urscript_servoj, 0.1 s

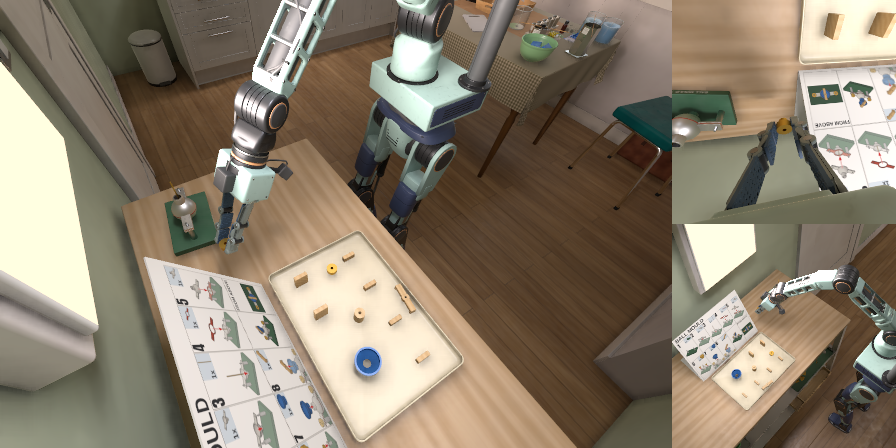R joints -20 45 -1 89 -8 16 14, 686 218 151, 48 12 -87, -23 97 0, 25. Torso joints 449. Base. Camera 698 635 695, -33 -49 -80, -85 53 3
servoj([-0.3502, 0.7867, -0.0141, 1.5558, -0.1427, 0.2877, 0.2372])
rq_move(209)
set_torso([0.449])
set_base([0.000, 0.000, 0.0000])

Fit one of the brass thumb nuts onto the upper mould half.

servoj([-0.3733, 0.8117, -0.1218, 1.5193, -0.1119, 0.3133, 0.3406])
rq_move(255)
set_base([0.000, 0.000, 0.0001])
